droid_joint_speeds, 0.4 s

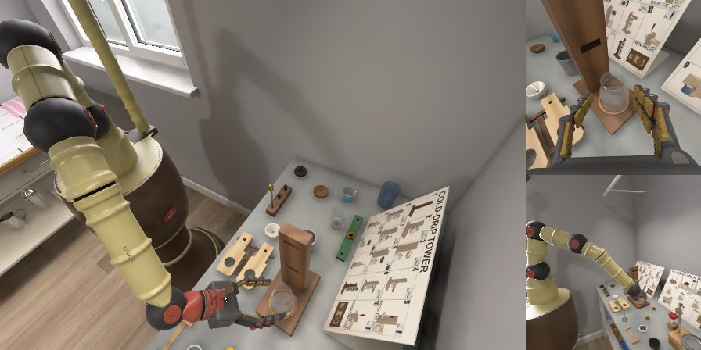R joints 27 14 87 41 -105 -52 -131, 677 -96 89, 54 57 -61, 73 -69 0, 82. Torso joints 258. Base. Camera 827 -278 838, -39 56 -74, 87 49 -8

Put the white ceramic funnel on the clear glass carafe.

[0.07, -0.38, -0.12, 0.30, -0.41, -0.25, 0.15, 0.41, 0.000, 0.000, 0.000, 0.000]
